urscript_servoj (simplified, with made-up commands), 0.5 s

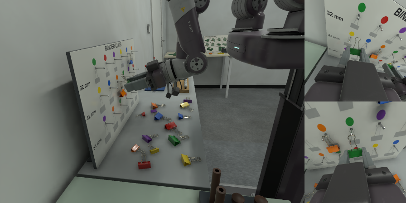R joints -23 44 71 63 23 -70 -1, 537 -74 180, 95 1 -30, 1 -100 0, 41. L joints -10 41 45 110 10 -88 15, 493 151 259, 95 1 -31, 7 -98 19, 32. Torso joints 839. Base. Camera 310 678 425, 19 -90 -39, -98 -19 -5
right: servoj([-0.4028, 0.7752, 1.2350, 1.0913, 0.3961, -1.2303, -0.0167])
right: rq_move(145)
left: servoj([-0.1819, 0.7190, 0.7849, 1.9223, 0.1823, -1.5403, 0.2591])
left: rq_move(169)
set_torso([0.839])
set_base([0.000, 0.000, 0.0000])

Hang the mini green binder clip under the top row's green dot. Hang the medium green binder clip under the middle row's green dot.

right: servoj([-0.4028, 0.7855, 1.2273, 1.0803, 0.4034, -1.2263, -0.0197])
right: rq_move(173)
left: servoj([-0.0417, 0.7982, 0.7678, 1.7689, 0.0366, -1.6676, 0.0141])
left: rq_move(197)
set_base([0.000, 0.000, 0.0002])
